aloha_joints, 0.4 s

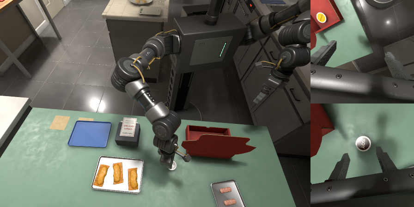R joints 111 39 -126 84 -57 22 -103, 611 -338 103, 9 18 -98, 87 -49 -1, 60. L joints 146 14 -127 112 -50 43 -139, 454 129 298, 0 0 -100, -57 82 0, 110. Torso joints 728. Base. Camera 807 -470 866, -57 14 -81, 21 98 2
[2.541, 0.237, -2.213, 1.952, -0.881, 0.744, -2.432, 1.00, 1.939, 0.673, -2.203, 1.461, -1.003, 0.388, -1.797, 0.54, 0.728, 0.000, 0.000, 0.000]

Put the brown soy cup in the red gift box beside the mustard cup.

[2.541, 0.237, -2.213, 1.952, -0.881, 0.744, -2.432, 1.00, 1.870, 0.653, -2.199, 1.425, -0.955, 0.354, -1.801, 0.54, 0.728, 0.000, 0.000, 0.000]
